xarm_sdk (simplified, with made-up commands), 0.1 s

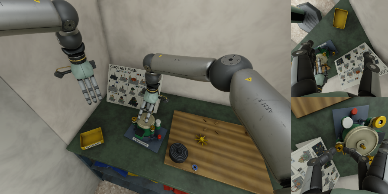R 625 -44 1034, 0 0 -100, -86 51 0, 15, tips 0 -17 145, 23 103 129, 0 16 147, -23 102 129. L 587 246 1224, -1 0 -100, 87 49 -1, 126, tips 0 76 145, 23 -74 147, 0 -74 147, -23 -74 147. Base. Head -1 45. Camera 138 0 1622, 70 -1 -71, -2 -100 0
right.set_servo_cartesian([625.4, -44.0, 1034.2, 179.7, 0.1, -120.5])
right.set_gripper_position(104)
right.move_thumb(0.0, -17.2, 144.8)
right.move_index(23.0, 102.9, 129.0)
right.move_middle(0.0, 15.9, 146.6)
right.move_ring(-23.0, 102.1, 129.5)
left.set_servo_cartesian([586.7, 246.1, 1223.6, -179.7, -0.3, 119.5])
left.set_gripper_position(850)
left.move_thumb(0.0, 75.7, 144.9)
left.move_index(23.0, -74.1, 146.5)
left.move_middle(0.0, -74.1, 146.5)
left.move_ring(-23.0, -74.1, 146.5)
base.move(0.0, 0.0, 0.0)
head.move(-1.1, 45.1)

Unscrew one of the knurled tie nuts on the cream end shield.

right.set_servo_cartesian([625.8, -43.6, 1034.9, 179.4, -0.1, -146.2])
right.set_gripper_position(108)
right.move_thumb(0.0, -17.5, 145.1)
right.move_index(23.0, 102.1, 129.4)
right.move_middle(0.0, 16.2, 146.7)
right.move_ring(-23.0, 101.5, 129.8)
left.set_servo_cartesian([586.7, 246.1, 1225.2, -179.7, -0.3, 119.5])
base.move(-0.1, 0.1, 0.0)
